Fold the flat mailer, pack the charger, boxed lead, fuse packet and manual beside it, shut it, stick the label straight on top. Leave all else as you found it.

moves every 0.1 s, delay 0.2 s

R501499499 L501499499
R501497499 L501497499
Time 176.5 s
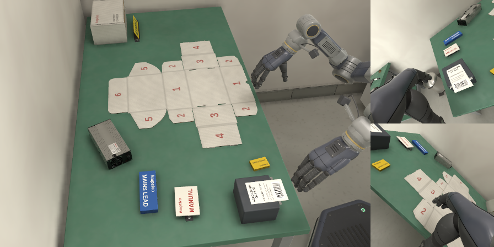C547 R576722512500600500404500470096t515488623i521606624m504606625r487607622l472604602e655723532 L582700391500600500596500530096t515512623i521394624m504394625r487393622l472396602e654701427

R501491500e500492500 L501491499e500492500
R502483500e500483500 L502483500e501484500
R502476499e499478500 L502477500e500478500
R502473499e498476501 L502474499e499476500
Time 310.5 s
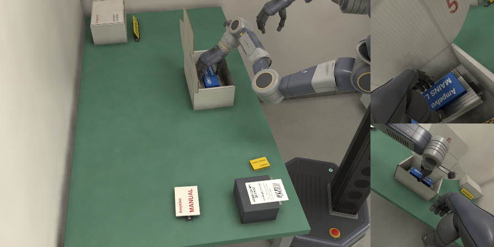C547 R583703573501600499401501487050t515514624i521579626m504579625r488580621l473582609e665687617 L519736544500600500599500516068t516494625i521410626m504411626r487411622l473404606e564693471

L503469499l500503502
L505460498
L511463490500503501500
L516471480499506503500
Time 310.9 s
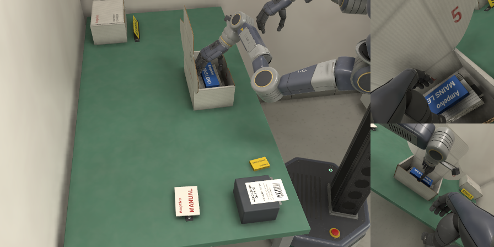C547 R582703573501600499401501487050t515514624i521579626m504579625r488580621l473582609e665687617 L519725544500600500599500516078t515500625i521407626m504407626r487406622l472403606e562688472

L515485464499510505500e493509461
L512496451498514506500e496516444
L511500445498516507500e503519438
L511500445498516507500e510518436
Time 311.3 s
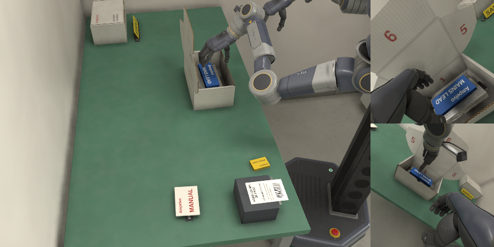C547 R583703573501600499401501487050t515514624i521579626m504579625r488580621l473582609e664687617 L525715533494600499600506504078t515500625i521407626m504407626r487406622l473406608e559692455

L512501446498516507500e516516435
L512501447498516507500e524515435
L511500447498515506500e533513434
L511500447498515506500e543509434
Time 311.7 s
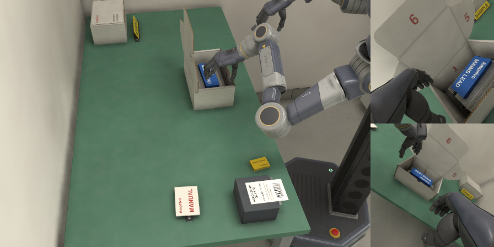C547 R583703573501600499401501487050t515514624i521579626m504579625r488580621l473582609e665688617 L529715509482598499596518479078t515500625i521407626m504407626r487406622l473406608e567700426

L510501448498516505500e551505436
L509502450498516504500e555498441
L508503454498516501500
L507503457497517499500
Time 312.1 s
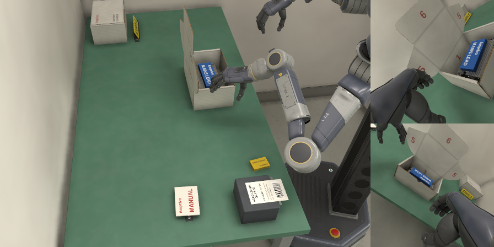C547 R583703573501600499401501487050t515514624i521579626m504579625r488580621l473582609e665688617 L533716486473596502586525456078t515500625i521407626m504407626r487406622l473406608e588702398

L506504460497517498500
L506506462497518496500
L506506463497518495500
L506505463497518496500
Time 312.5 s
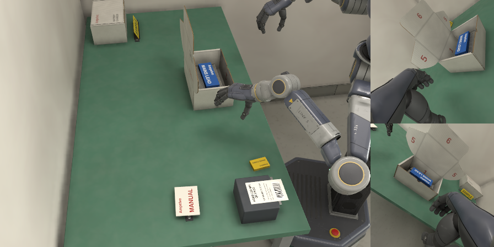C547 R583703573501600499401501487050t515514624i521579626m504579625r488580621l473582609e664688617 L536718468476597505572522434078t515500625i521407626m504407626r487406622l473406608e608691381

L506505464497518496500
L506505465497518496500
L506505465497518496500e509493497
L506506465497519495500e503494498
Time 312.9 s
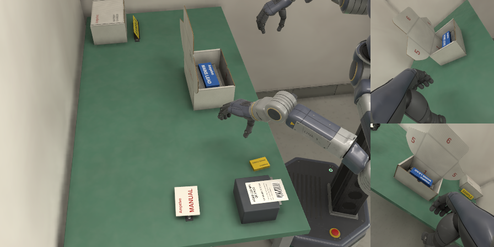C547 R582703573501600499401501487050t515514624i521579626m504579625r488580621l473582609e664688617 L539720452483598506553514416078t515500625i521407626m504407626r487406622l473406608e618682376

L506506466497519495500e498496499
L507505466496519496500e495496499
L507505465496518496500e493494499
L506505465497518496500e490493499
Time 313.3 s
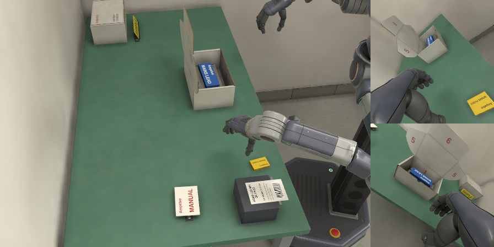C547 R582703573501600499401501487050t515514624i521579626m504579625r488580621l473582609e665688617 L541723436492600505528507404078t515500625i521407626m504407626r487406622l473406608e619680375

L506506466497518496500e488491499
L506505468496517496500
L504503480497511498500
hold
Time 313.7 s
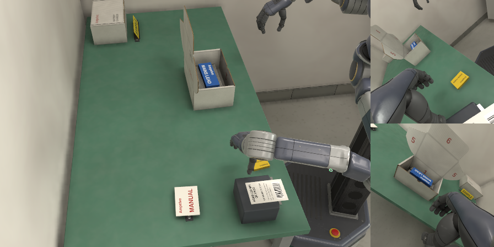C547 R582702573501600499401501487050t515514624i521579626m504579625r488580621l473582609e664687617 L544725420499600502501502400078t515500625i521407626m504407626r487406622l473406608e614677375

L501499500
hold
hold
hold
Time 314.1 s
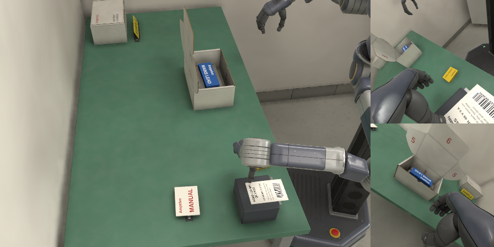C547 R582703573501600499401501487050t515514624i521579626m504579625r488580621l473582609e664688617 L545726417500600500494500400078t515500625i521407626m504407626r487406622l473406608e614676375

hold
L500501501
hold
hold
hold
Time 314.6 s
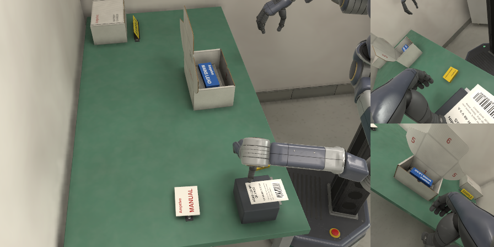C547 R582703573501600499401501487050t515514624i521579626m504579625r488580621l473582609e664688617 L544726417500600500494500400078t515500625i521407626m504407626r487406622l473406608e613676375

B501497503
B504488510
B509476521
L501498504 B513464531
B517455540
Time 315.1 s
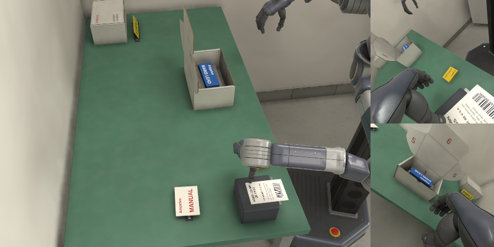C547 R581702573501600500401501484050t515514624i521579626m504579625r488580621l473582609e660688622 L546727417500600501497501400078t515500625i521407626m504407626r487406622l473406608e616676379

B520448546
B522444549
B522443550
B522446549
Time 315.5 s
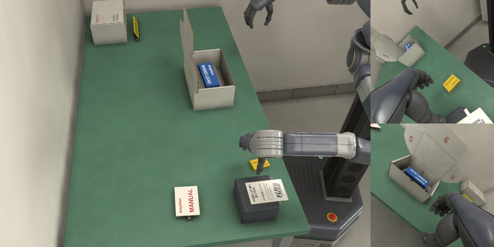C547 R567703586501600499404501472050t515514624i521579626m504579625r488580621l473582609e638688645 L552726427500600500509500400078t515500625i521407626m504407626r487406622l473406608e628676398

B520450545
B517457538
B513467530
B508478520
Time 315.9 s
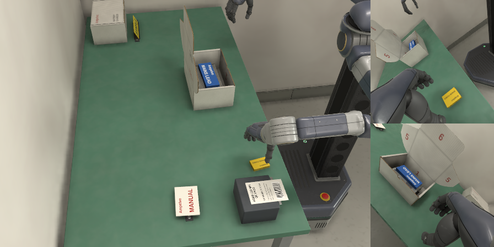C547 R549703597501600499409501458050t515514624i521579626m504579625r488580621l473582609e613687665 L558726438500600500524500403078t515500625i521407626m504407626r487406622l473406608e637676419

B503490509
hold
hold
hold
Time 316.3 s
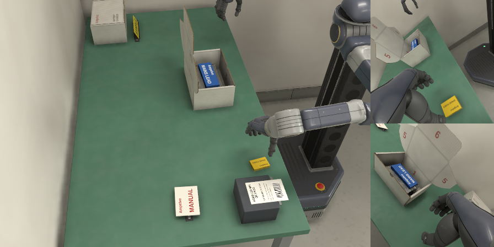C547 R543703601501600499411501454050t515514624i521579626m504579625r488580621l473582609e605687669 L560726442500600500529500404078t515500625i521407626m504407626r487406622l473406608e640676425

hold
hold
hold
hold
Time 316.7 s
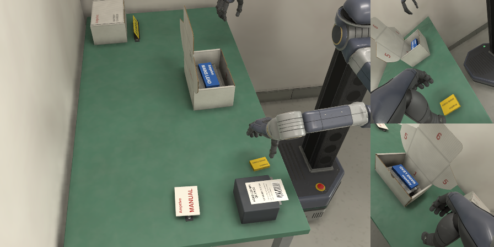C547 R544702600501600500411501454050t515514624i521579626m504579625r488580621l473582609e606687669 L560726441500600500529500404078t515500625i521407626m504407626r487406622l473406608e639676424

hold
hold
L501521499t500498500i500502500m500502500r500502500l499503501
L502543499500499500500t500496500i500504500m500505500r500504500l500505502e500520506
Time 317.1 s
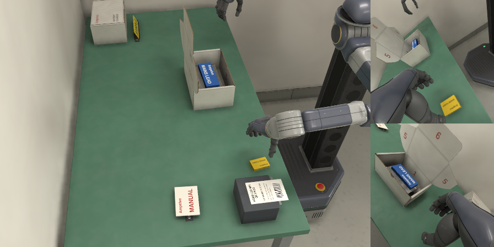C547 R544702600501600500411501454050t515514624i521579626m504579625r488580621l473582609e606688669 L560726441500600500529500404078t515500625i521407626m504407626r487406622l473406608e640676424

L502548499r500504500e499522507
L502542499t500496500i500504500m500505500r500504500e498519506
L501533500t500496500i500504500r500504500e497514505
L501522500i500502500m500501499
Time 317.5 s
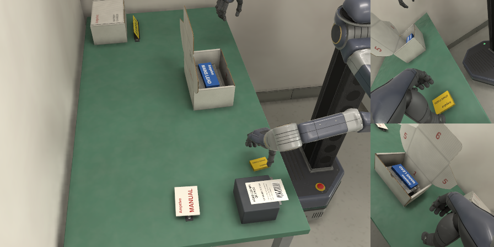C547 R543703600501600500411501454050t515514624i521579626m504579625r488580621l473582609e606688669 L561743440500600500529500404070t515496625i521410626m504412626r487410622l473412609e639685427

L501511500i500502500
Lt500497500m500501500
Lt500492500i500504500m500502500
Lt501488500i500506500m500504500
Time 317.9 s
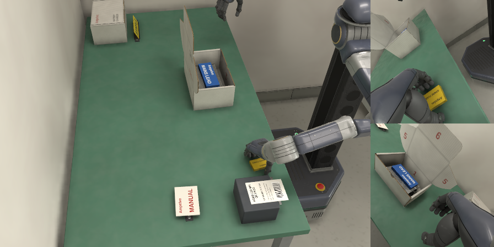C547 R544702600501600500411501454050t515514624i521579626m504579625r488580621l473582609e606687669 L561751440500600500529500404065t515494624i521413626m504413625r487413622l473412609e638688428

Li500506500m500505500r500506500l499506500
Lt501489499i500506500m500505500r500508500l499508500
Lt500490499i500507500m500505500r500509500l500508499
Lt500491499i500507500m500505500r500507500l500505499
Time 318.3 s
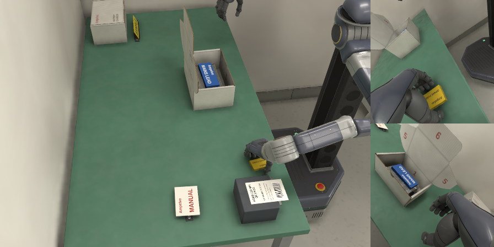C547 R544703600501600500411501454050t515514624i521579626m504579625r488580621l473582609e606688669 L561751440500600500529500404055t515487625i521417625m504418625r487416622l473415610e638688428

L501500500t500492499i500508499m500506499r500506500l500505500
L502489499t500494499i500509499m500505499r500505500l500505500
L501475500500499500500t500494499i500508499m500505500r500505500l500505500
L500462503500498500500t500494499m500505500r500505500l500504500e504483494
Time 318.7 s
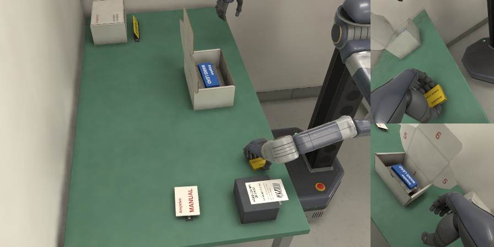C547 R543703600501600500411501454050t515514624i521579626m504579625r488580621l473582609e606688669 L561751440500600500529500404038t516477623i521423625m504424625r487425622l473423609e639687428

L498457509500497500500t500493499r500502499l500503500e504480493
L493465521500491500500t500491499i500505500r500502499l500503500e505486496
L488477532500486500500m500503500
L486483538500483500500t500490498r500501500l500502500
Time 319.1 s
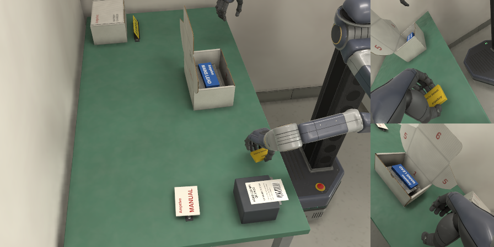C547 R544702600501600500411501454050t515514624i521579626m504579625r488580621l473582609e606688669 L560735443500600500534500406036t516478624i521426625m504427625r487428622l473428609e641681426

L485485541500482500500t500490498i500506499m500504500l500502500
L484485542500482500500e494494497
L484485542500481500500e489489495
L484486542501481501500e483488495
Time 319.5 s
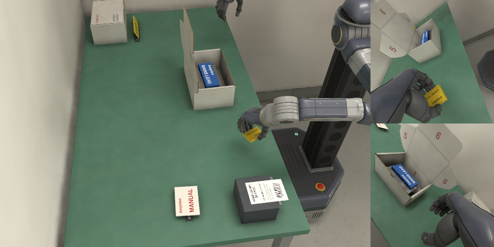C547 R544702600501600500411501454050t515514624i521579626m504579625r488580621l473582609e606687669 L553728460500600500557500418035t516477624i521426625m504427626r487428622l473431609e640679425

L485486542501482501500
L485486541501482500500
L485486541500481500500
L484486542500481500500
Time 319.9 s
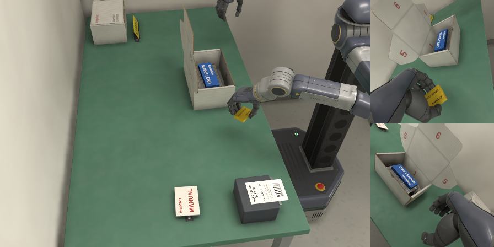C547 R544703600501600500411501454050t515514624i521579626m504579625r488580621l473582609e606687669 L545721478500600500577500436035t516477624i521426625m504427626r487428622l473431609e630673423

L484485542501481500500
L485488541501481500500
L485491541500481501500e438495518
L485495541500481501500e435496528
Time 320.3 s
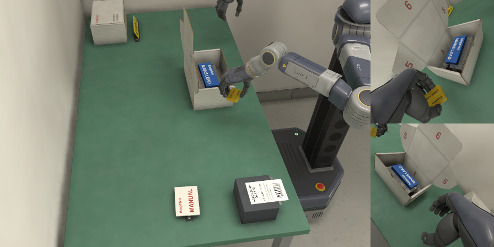C547 R543703600501600500411501454050t515514624i521579626m504579625r488580621l473582609e606687669 L538715497500600500592499460035t516477624i521426625m504427626r487428622l473431609e606669425

L484499542501481500500e437499535
L485504543501481500500e440502543
L486507543500481500500e445505549
L486509543500481500500e452505552
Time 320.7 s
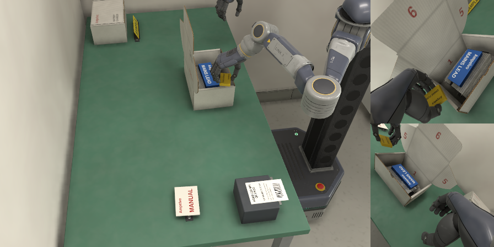C547 R543703600501600500411501454050t515514624i521579626m504579625r488580621l473582609e606687669 L530714515500600500599500488035t516477624i521426625m504427626r487428622l473431609e579669440

L487509540500483501500e461504553
L493505525500490501500
L499501508t499490498m500505498
hold
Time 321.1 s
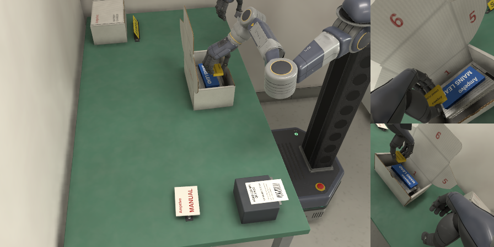C547 R543703600501600500411501454050t515514624i521579626m504579625r488580621l473582609e606688669 L524718533500600499599500514035t516477624i521426625m504427626r487428622l473431609e562671460

hold
hold
hold
hold
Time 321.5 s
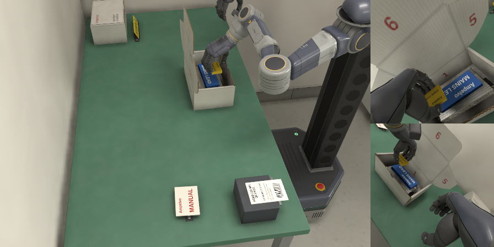C547 R544702600501600500411501454050t515514624i521579626m504579625r488580621l473582609e606688669 L524718534500600500599500515035t515477624i521426625m504427625r487428622l473431609e562671460

R501500499
hold
hold
R501499499
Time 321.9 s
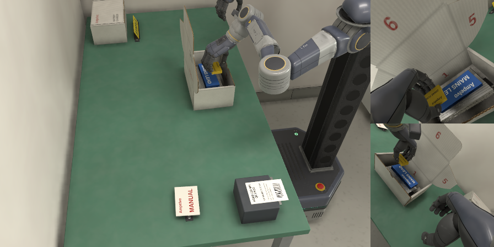C547 R543703600501600500411501454050t515514624i521579626m504579625r488580621l473582609e606688669 L524718534500600500599500515035t515477624i521426625m504427625r487428622l473431609e562671460

hold
L497507499
L490520497
L489527497
L494525498
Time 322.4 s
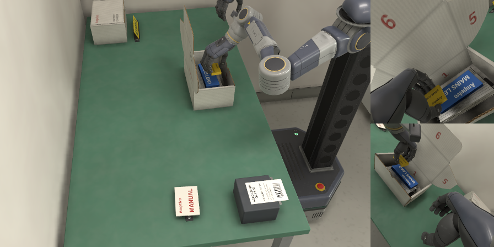C547 R543703600501600499411501454050t515514624i521579626m504579625r488580621l473582609e605688669 L522722533500600500599500515035t515477624i521427625m504427625r487428622l473431609e563673460

L499520499e502507501
L501515500
L502509500
hold
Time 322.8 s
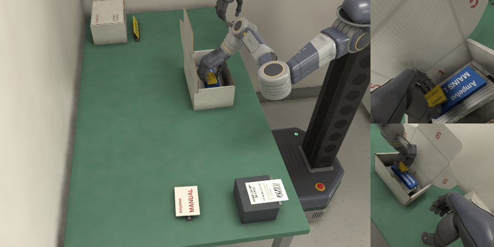C547 R543703600501600500411501454050t515514624i521579626m504579625r488580621l473582609e606687669 L520732533500600500599500515035t515477624i521427625m504427625r487428622l473431609e564677460

hold
Lt500491498i500505499m500504499
L501499499t500496500i500502500m500502500r501500500
Lt500501500i500499500m500499500r500499500
L501498499t500502500i500498500m500498500r500498500l500498500
Lt500503500i500497500m500497500r499497500l500496500
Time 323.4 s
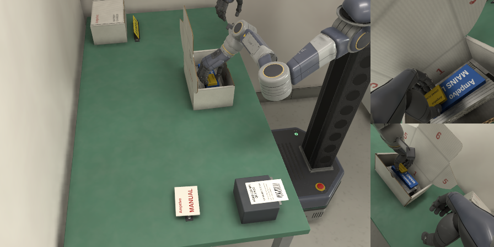C547 R543703600501600500411501454050t515514624i521579626m504579625r488580621l473582609e606688669 L520732533500600500599500515037t515478624i521426625m504427625r488427622l473431609e564677460

L501498499t500504500i500496500m500496500r500496500l500495500
L501498499t500510500i500491500m500491500r500490500l500485500
L501496500t500518500i500484500m500484500r500484500l500478498
L501491500t500524500i500478500m500478500r500479500l499475495
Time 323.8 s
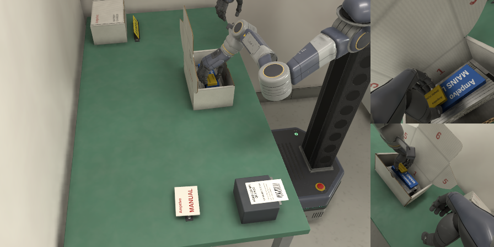C547 R543703600501600500411501454050t515514624i521579626m504579625r488580621l473582609e606688669 L520732533500600500599500515047t515483624i521421625m504422625r487422622l473424609e564677460

L502483500t500521500i500481500m500480500r500483499l500482494
L507471500t500513499r500488499e497486498
L513463498r500493500e497481497
L516470484e506485486
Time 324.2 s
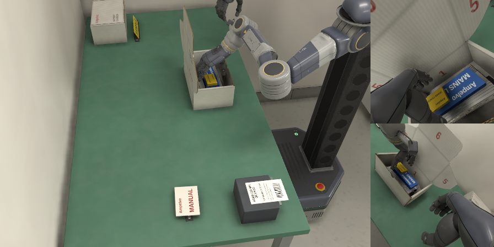C547 R543703600501600500411501454050t515514624i521579626m504579625r488580621l473582609e606688669 L521724533500600500599501515095t515508624i521397625m504398626r487400621l472399604e563674460

L516481469e518493470
L514490457e529498460
L513495451500501499500e537498457
L513497450e543499458
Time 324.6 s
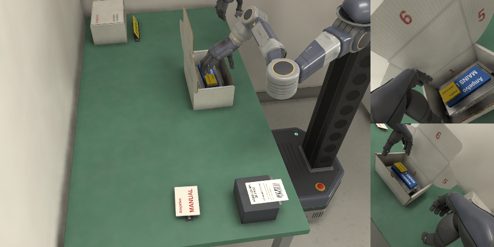C547 R543703600501600499411501454050t515514624i521579626m504579625r488580621l473582609e606688669 L527715522499600500599501515096t515509624i521399626m504397626r487396622l472398603e570669448

L513497450500501500500e549500461
L513497450500501500500e554498464
L513497450500501500500e557498470
L512497450e559498475
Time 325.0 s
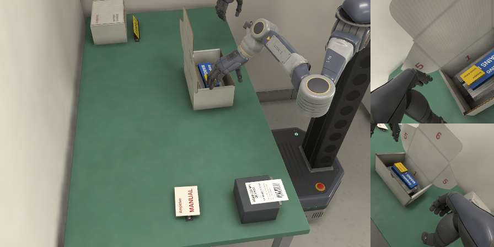C547 R543703600501600499411501454050t515514624i521579626m504579625r488580621l473582609e606688669 L533714499500600500599500513096t515509624i521399626m504397626r487396622l472398603e592669431

L511497450500501500500
L507498451
L501500452
L493502453500501500500e531500498
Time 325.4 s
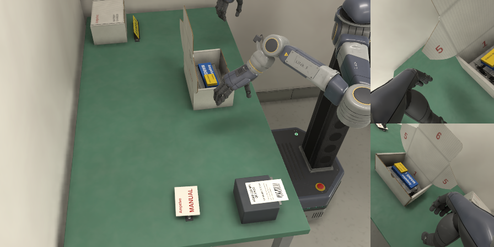C547 R544703600501600500411501454050t515514624i521579626m504579625r488580621l473582609e606688669 L537713477500600500599500512096t515509624i521399626m504397626r487396622l472398603e618669422

L486504454e519498499
L480506456499501500500e506501500
L476507458e497502500
L474507458e490503501
